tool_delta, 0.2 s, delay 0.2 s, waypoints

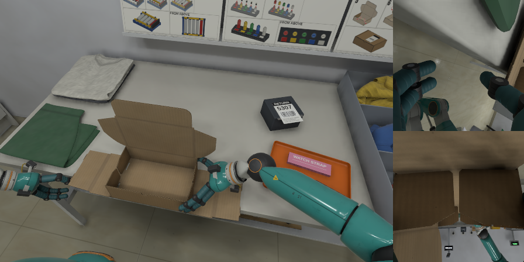R -23 626 331, -77 62 16, -19 1 -98, 126, tips 0 -87 138, 12 81 142, -12 86 139. L -448 709 356, 72 67 19, 65 -74 16, 54, tips 0 36 145, 12 -36 147, -12 -35 147. Base. Camera 1477, 0 76 65, 100 1 0

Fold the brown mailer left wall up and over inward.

R501500500500500500500t500503502i500494503m500498500 L500512492508495504502t500502500i500500500m500501500 B500500500
